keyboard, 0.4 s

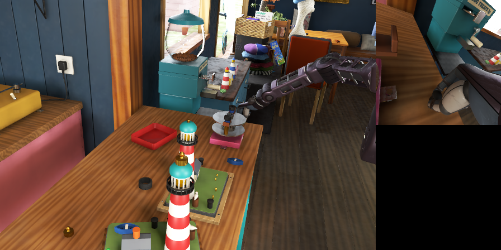R 262 635 1355, -21 97 -12, -48 0 88, 4, tips 13 26 105, 13 50 106, 6 36 62, -8 34 55, -18 33 50. Base. Camera 652, 2 44 90, 100 -5 0

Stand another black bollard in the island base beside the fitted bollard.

> r5 s1 x4 thumb 2 13 -5 index 3 -12 -6 middle 0 0 -2 ring 0 0 -2 little 1 0 -1
